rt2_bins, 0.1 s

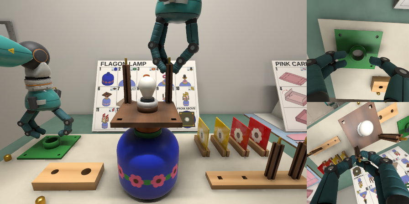R 533 -40 263, 0 8 -100, 40 91 7, 1, tips 0 -10 145, 12 14 147, -12 2 144. L 599 313 49, 0 0 -100, 0 -100 0, 48, tips 0 34 130, 12 -32 131, -12 -32 131. Base. Head 0 17. Camera 199 0 282, 96 0 -30, 0 -100 0

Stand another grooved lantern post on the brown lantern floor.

0 128 128 128 128 128 128 247 128 127 128 128 129 128 128 130 128 128 128 128 128 128 128 157 128 128 128 128 128 128 128 128 128 128 128 128 128 128
